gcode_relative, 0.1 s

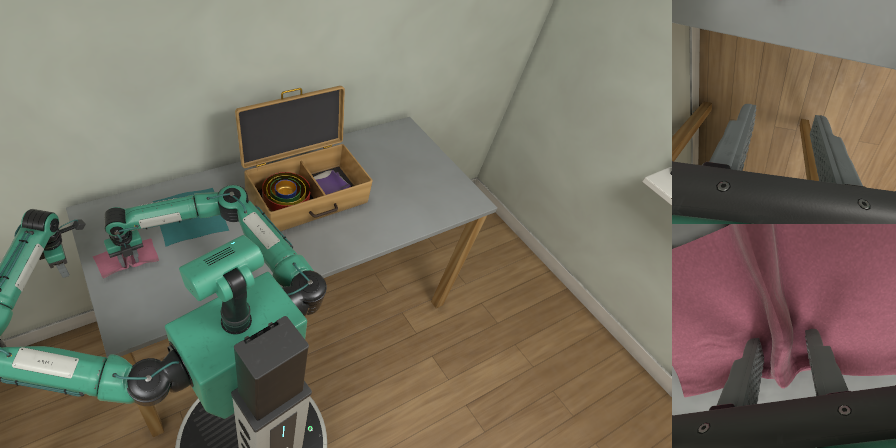R 618 113 814, 0 0 -100, -12 -99 0, 36. L 597 307 945, 0 0 -100, -99 13 0, 47. Base. Camera -577 311 2293, 48 -46 -75, -60 -79 11

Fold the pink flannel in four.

T1 G91 G1 X0.0 Y0.0 Z0.0 A0.0 B0.0 C0.0 S35.4
